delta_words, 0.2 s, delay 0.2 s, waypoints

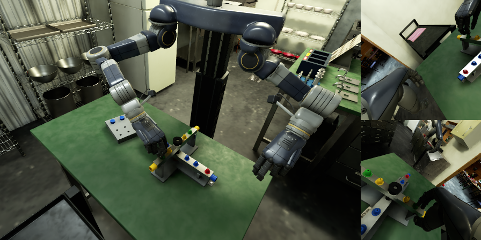R -53 549 477, 7 100 -5, 78 -9 -62, 24, tips 15 27 125, 23 66 125, 6 67 125, -10 40 66, -22 39 60. L 278 468 351, -1 100 0, 75 1 66, 37, tips 15 -21 125, 23 -72 125, 6 -73 125, -10 -40 66, -21 -39 60. Base. Camera 1527, 4 64 77, 100 -6 0

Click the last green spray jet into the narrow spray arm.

R left 5 up 22 away 1 tipaway 1 tipleft 3 open 1t500500500i500502502m500501500r500500500l500500500 L left 2 down 1 near 3 tipaway 0 open 1t500501500i500500500m500500501r500500500l500500500 B500500500
